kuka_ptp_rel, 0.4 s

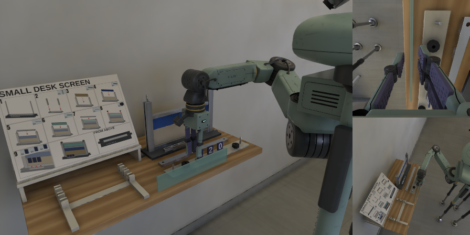R joints 47 106 -76 130 -69 89 -5, 547 131 903, 0 0 -100, 100 0 0, 25. Torso joints 610. Base. Camera -51 633 1310, 77 -54 -34, -59 -81 -3

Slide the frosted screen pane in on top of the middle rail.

PTP_REL {A1 -0.61, A2 -2.09, A3 -5.59, A4 1.83, A5 -5.30, A6 -3.13, A7 1.11}
GRIP(20.4)
